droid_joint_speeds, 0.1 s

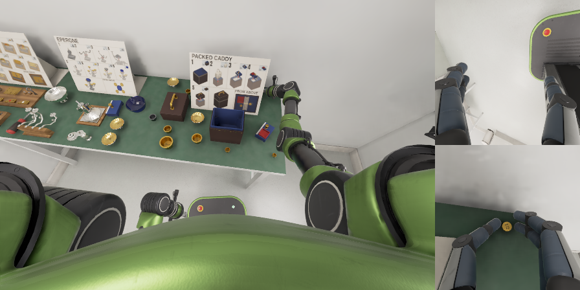R joints 18 41 46 48 -60 35, 842 -393 825, 78 -21 -59, -7 -97 25, 21, tips 0 -20 145, 12 19 147, -12 19 147. L joints -9 -54 141 20 -94 90, 117 225 754, -4 35 -93, -21 -92 -34, 126, tips 0 75 145, 12 -74 147, -12 -74 147. Torso joints 549. Base. Head -3 64. Camera 94 -3 1534, 44 -2 -90, -4 -100 0

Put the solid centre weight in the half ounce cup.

[0.00, 0.00, 0.00, 0.00, 0.00, 0.00, 0.83, 0.000, 0.000, 0.000, 0.000, 0.000, 0.000, 0.000, 0.000, 0.000, 0.00, 0.00, 0.00, 0.00, 0.00, 0.00, 0.00, 0.000, 0.000, 0.000, 0.000, 0.000, 0.000, 0.000, 0.000, 0.000, 0.000, 0.000, 0.000, 0.00, 0.00, 0.00]
